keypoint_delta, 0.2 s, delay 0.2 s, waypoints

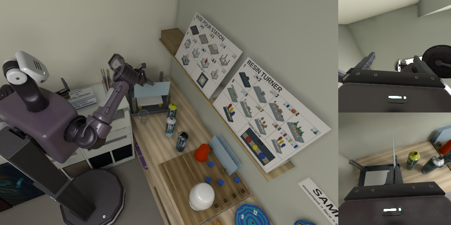R -34 873 947, 74 65 18, 23 0 -97, 3. L -558 746 742, 0 -100 0, -72 0 -70, 110. Base. Camera 1174, 7 78 63, 100 -9 0

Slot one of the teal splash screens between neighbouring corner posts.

R497513498506493499504493508 L499500500501500501501500501 B500499500
